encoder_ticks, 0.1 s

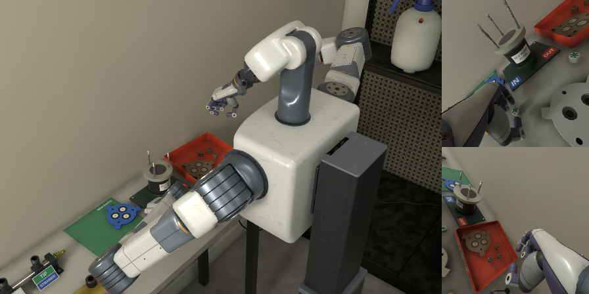R joints 99 73 -116 110 75 -37 18, 528 -320 183, 0 0 -100, 90 43 0, 15, tips 17 26 106, 17 68 108, 6 44 74, -10 40 66, -21 39 59. L joints 39 34 -81 112 7 -76 78, 447 68 5, 0 0 -100, -100 8 0, 17, tips 17 -25 106, 17 -69 108, 6 -44 74, -10 -40 66, -22 -39 60. Torso joints 766. Base. Camera -473 859 1227, 52 -60 -61, -76 -65 -1
3170,2882,729,3301,2902,1631,2252,15,17,26,106,17,68,108,6,44,74,-10,40,66,-21,39,59,2486,2432,1124,3317,2130,1188,2932,17,17,-25,106,17,-69,108,6,-44,74,-10,-40,66,-22,-39,60,766,0,0,2048

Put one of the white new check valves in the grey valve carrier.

3170,2882,729,3301,2902,1631,2252,15,17,26,106,18,69,108,6,44,74,-10,40,66,-21,39,59,2486,2433,1123,3318,2130,1188,2932,12,18,-30,106,18,-64,108,6,-44,74,-10,-40,65,-21,-39,60,766,0,0,2048
